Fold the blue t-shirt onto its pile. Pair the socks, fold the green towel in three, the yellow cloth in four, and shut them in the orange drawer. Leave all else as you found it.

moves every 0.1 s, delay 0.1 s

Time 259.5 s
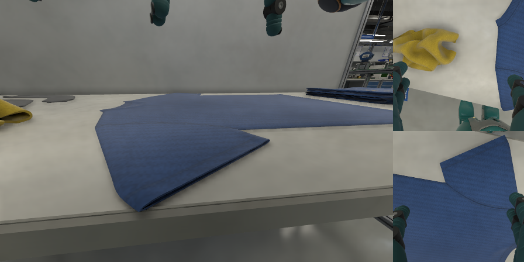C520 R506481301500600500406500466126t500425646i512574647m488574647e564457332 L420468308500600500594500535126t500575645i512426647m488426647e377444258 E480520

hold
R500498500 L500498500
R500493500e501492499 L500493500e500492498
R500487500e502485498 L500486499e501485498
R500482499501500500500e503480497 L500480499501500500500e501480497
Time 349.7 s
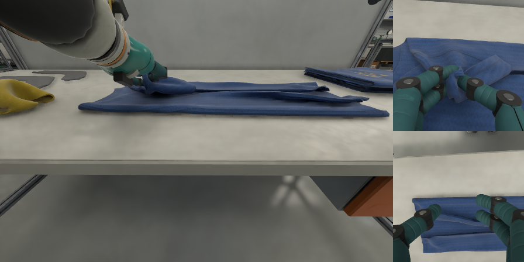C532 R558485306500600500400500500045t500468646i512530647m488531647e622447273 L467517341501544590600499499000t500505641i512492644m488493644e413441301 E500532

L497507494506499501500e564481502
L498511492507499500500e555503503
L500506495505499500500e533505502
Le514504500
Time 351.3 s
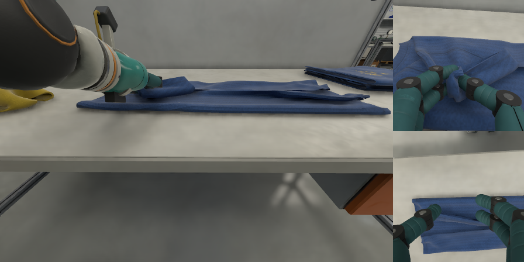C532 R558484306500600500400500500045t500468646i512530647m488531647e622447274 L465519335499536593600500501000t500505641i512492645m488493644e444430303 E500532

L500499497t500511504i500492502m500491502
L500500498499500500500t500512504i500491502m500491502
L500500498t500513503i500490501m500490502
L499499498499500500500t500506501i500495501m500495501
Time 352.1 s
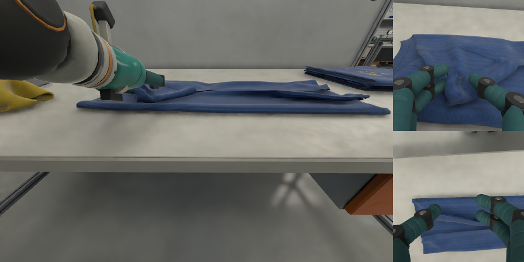C532 R558484306500600500400500500045t500468646i512530647m488531647e622447274 L465518333500539592600500501026t500523646i512479647m488479646e443429302 E500532

L500499498498500500500t500506500i500494500m500494500
L500499498497500500500t500503500i500497500m500496500
L500495499493500500500t500504500i500496500m500496500e484485494
L500490499488500501500t500503500i500497500m500497500e469475489
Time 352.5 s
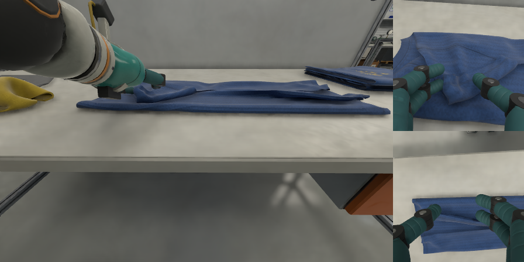C532 R558484306500600500400500500045t500468646i512530647m488531647e622447274 L465518333499541591600500501038t500528646i512473647m488473647e442427302 E500532

L499484499485500501500e460469482
L499480499484500500500t500502500i500498500m500498500e459468477
L500478500484500500500e461472475
L501478501484500500500e466476475
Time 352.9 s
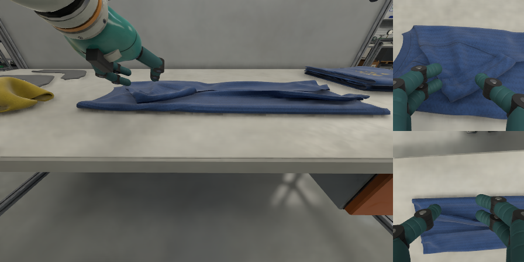C532 R558484306500600500400500500045t500468646i512530647m488531647e622447274 L465512332499560580600501501043t500531646i512470647m488470647e427415294 E500532

L501480501483500500500e472480476
L502481502483500500500e479484479
L505481502483500501500e486489485
L507482502483500501500e490495491
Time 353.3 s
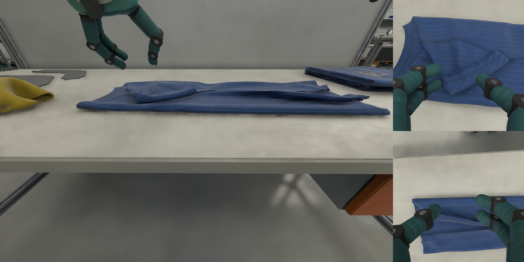C532 R558485306500600500400500500045t500468646i512530647m488531647e622447274 L466504332499578563600500501045t500531646i512470647m488470647e415407284 E500532

L509482502483500500500e492500497
L510483502483500500500e494505502
L511483502483500500500e498510507
L511485501483500500500e501513511
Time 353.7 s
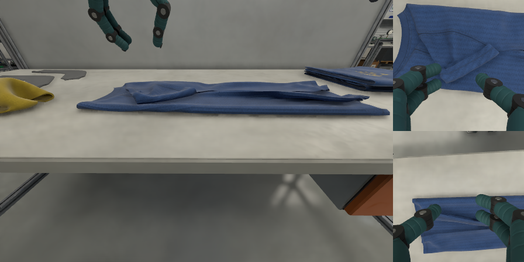C532 R558485306500600500400500500045t500468646i512530647m488531647e622447274 L470496332500591541600500501045t500531646i512470647m488470647e411406282 E500532

L507491500489500500500e502508508
L503497499
hold
hold
